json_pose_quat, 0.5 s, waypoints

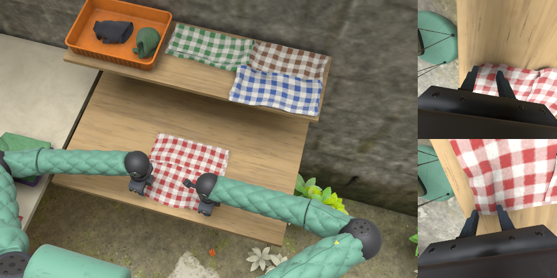R 557 -158 22, 0 0 -100, 100 0 0, 41. L 564 96 23, 0 0 -100, 100 -6 0, 41. Base. Camera -19 -317 1705, 45 12 -89, 28 -96 1
{"right": {"position": [0.557, -0.158, 0.022], "rotation": [0.002, 0.705, 0.709, 0.000], "gripper": 0.041}, "left": {"position": [0.564, 0.096, 0.023], "rotation": [0.001, 0.730, 0.684, -0.003], "gripper": 0.041}, "base": [0.000, 0.000, 0.000]}

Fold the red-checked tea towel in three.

{"right": {"position": [0.555, -0.157, 0.015], "rotation": [0.003, 0.705, 0.709, 0.000], "gripper": 0.038}, "left": {"position": [0.563, 0.096, 0.016], "rotation": [0.001, 0.730, 0.684, -0.002], "gripper": 0.038}}
